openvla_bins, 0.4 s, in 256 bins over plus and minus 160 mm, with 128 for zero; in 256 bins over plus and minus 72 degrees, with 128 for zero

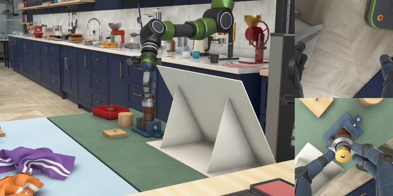R 5 -16 1493, 0 98 19, 20 -19 96, 29, tips 0 -24 145, 12 21 147, -12 22 147. L 494 127 1272, 0 98 18, 62 -14 77, 126, tips 0 75 145, 12 -74 147, -12 -74 147. Base. Camera 1204, 0 -98 -18

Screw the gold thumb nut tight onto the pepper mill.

127 128 128 128 45 112 64 128 129 128 128 128 128 128 128 128 128 128 128 128 128 128 255 128 128 128 128 128 128 128 128 128 128 128 128
